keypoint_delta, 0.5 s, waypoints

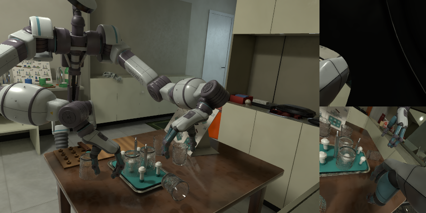R -175 467 793, -2 100 0, 100 2 -6, 44, tips 22 26 153, 33 90 155, 9 90 155. L 103 371 816, -3 100 1, 86 2 52, 108, tips 21 6 153, 34 -122 155, 9 -122 155. Base. Camera 572, 2 24 97, 100 -7 0

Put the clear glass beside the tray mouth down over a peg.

R499502500501499501501499501t500500500i500499500m500500500 L496620501508499499499500497t500500500i500500500m500500500 B500500500
